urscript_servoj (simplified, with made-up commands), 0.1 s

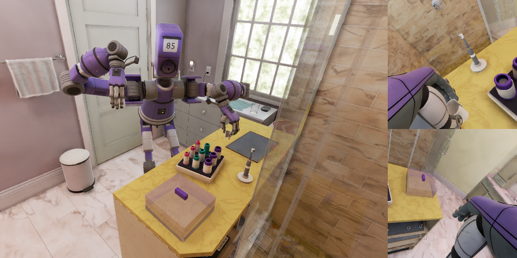R joints 157 67 -65 125 95 -110 63, 419 -251 289, 0 0 -100, 99 -14 0, 96, tips 15 -12 123, 21 106 124, 4 106 125, -13 107 122. L joints 142 63 -87 126 66 -101 91, 510 261 129, 0 0 -100, -83 -55 0, 24, tips 15 -27 124, 24 -66 125, 6 -66 125, -11 -43 56. Torso joints 219. Base. Camera 1315 -244 621, -82 32 -47, 32 94 8
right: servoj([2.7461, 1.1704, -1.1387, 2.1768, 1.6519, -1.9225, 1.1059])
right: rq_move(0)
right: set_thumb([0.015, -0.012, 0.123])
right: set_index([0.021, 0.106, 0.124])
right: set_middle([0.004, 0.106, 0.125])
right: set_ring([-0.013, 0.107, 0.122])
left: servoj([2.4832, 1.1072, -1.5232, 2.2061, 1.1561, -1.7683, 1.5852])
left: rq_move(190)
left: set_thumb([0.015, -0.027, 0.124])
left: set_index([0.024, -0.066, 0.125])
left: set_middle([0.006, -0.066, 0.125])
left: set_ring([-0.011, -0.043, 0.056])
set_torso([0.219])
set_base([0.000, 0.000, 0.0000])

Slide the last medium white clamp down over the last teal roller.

right: servoj([2.7481, 1.1696, -1.1374, 2.1750, 1.6534, -1.9241, 1.1056])
left: servoj([2.4975, 1.0522, -1.5194, 2.1918, 1.1775, -1.6859, 1.4898])
left: rq_move(230)
left: set_thumb([0.016, -0.041, 0.120])
left: set_index([0.023, -0.059, 0.123])
left: set_middle([0.006, -0.059, 0.122])
